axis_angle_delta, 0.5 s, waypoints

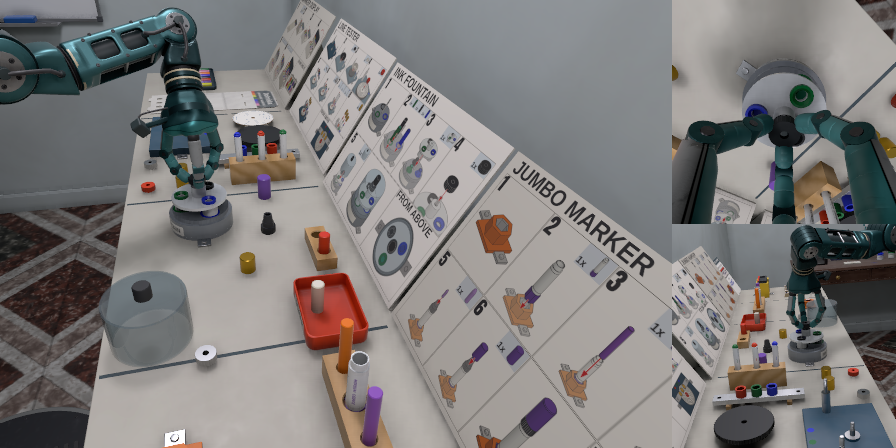R 488 101 943, 0 0 -100, -3 100 0, 23, tips 0 -20 151, 18 10 151, -17 10 152. Camera 447 -706 1361, 31 78 -55, 94 -34 4

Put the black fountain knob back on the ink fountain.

position: -0.1 0.1 -0.1; rotation: 0.02 0.00 1.00 19.0; gripper: 3.3; thumb: 0.0 -0.6 0.0; index: 0.5 0.3 0.0; middle: -0.5 0.3 0.0
